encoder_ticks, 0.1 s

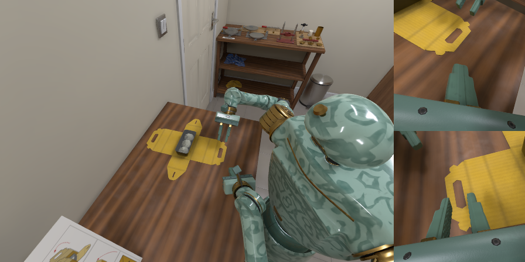R joints -41 36 71 142 -95 98 -84, 283 -348 57, 41 63 -66, 85 -53 1, 24. L joints 66 10 -75 124 -143 65 -14, 306 -178 50, -13 -86 -50, -99 15 0, 0. Torso joints 179. Base. Camera 539 160 712, -17 -66 -73, -97 25 -1
1577,2458,2853,3659,963,3163,1088,24,2804,2156,1194,3464,424,2792,1890,0,179,0,0,2048

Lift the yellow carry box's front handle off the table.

1552,2412,2865,3681,971,3176,1053,24,2805,2156,1194,3464,422,2792,1891,0,179,0,0,2048
